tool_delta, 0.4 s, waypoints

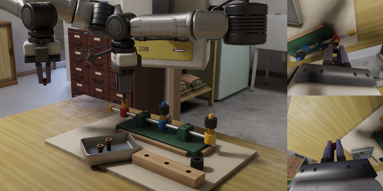R -280 261 1021, 0 100 0, 97 0 22, 10. L -55 290 1027, 0 100 0, -30 1 95, 16. Base. Camera 417, 0 29 96, 100 0 0

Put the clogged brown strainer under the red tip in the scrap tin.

R500500500500500500499 L541361511499500525498 B500500500
